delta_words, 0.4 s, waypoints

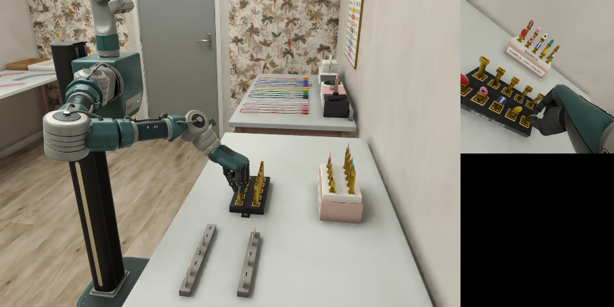R 14 508 961, 10 99 -2, 96 -11 -26, 0, tips 15 37 124, 16 56 126, 7 43 71, -10 40 63, -21 39 57. Base. Camera 579, -1 39 92, 100 2 0

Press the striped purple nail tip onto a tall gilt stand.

R up 30 near 60 open 4t500497500i499506500m500500502r500500502l500500502 B500499500
